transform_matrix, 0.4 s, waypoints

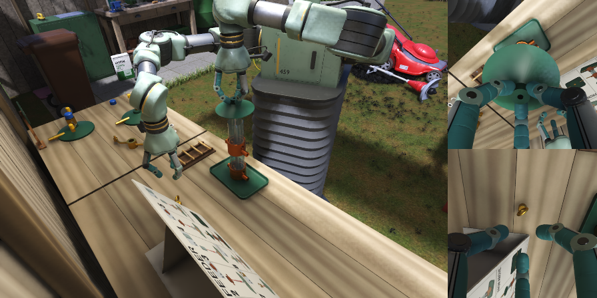R 596 -224 160, 0 0 -100, -70 71 0, 40, tips 0 -28 146, 24 14 147, -24 14 147. L 394 -102 316, 0 0 -100, 46 89 0, 17, tips 0 14 146, 15 -10 146, -15 -11 146. Base. Camera 1000 211 663, -68 -41 -61, -47 88 -7
right matrix: -0.710 -0.704 0.004 0.596 -0.704 0.710 0.000 -0.224 -0.002 -0.003 -1.000 0.160; gripper: 0.040; thumb: 0.000 -0.028 0.146; index: 0.024 0.014 0.147; middle: -0.024 0.014 0.147
left matrix: -0.887 0.461 -0.001 0.394 0.461 0.887 0.001 -0.102 0.002 0.000 -1.000 0.316; gripper: 0.017; thumb: 0.000 0.014 0.146; index: 0.015 -0.010 0.146; middle: -0.015 -0.011 0.146
base: 0.000 0.000 0.000

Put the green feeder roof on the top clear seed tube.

right matrix: -0.710 -0.704 0.004 0.596 -0.704 0.710 -0.002 -0.223 -0.001 -0.004 -1.000 0.160
left matrix: -0.887 0.461 -0.002 0.394 0.461 0.887 0.001 -0.102 0.002 0.000 -1.000 0.312; gripper: 0.002; thumb: 0.000 0.002 0.140; index: -0.005 -0.001 0.135; middle: 0.005 -0.002 0.136
